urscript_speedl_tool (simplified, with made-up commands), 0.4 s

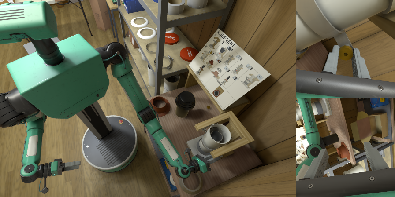R -401 891 154, 87 44 24, -43 90 -8, 68. L 372 901 197, 94 0 35, 21 -81 -55, 24. Base. Camera 1813, -1 83 55, 100 1 0

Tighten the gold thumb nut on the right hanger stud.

right: speedl(in_tool([0.000, 0.000, 0.000, 0.00, 0.00, 0.00]), a=5)
right: rq_move(97)
left: speedl(in_tool([0.000, -0.001, 0.000, 0.01, 0.01, 2.06]), a=5)
left: rq_move(228)
set_base([0.000, 0.000, 0.000])
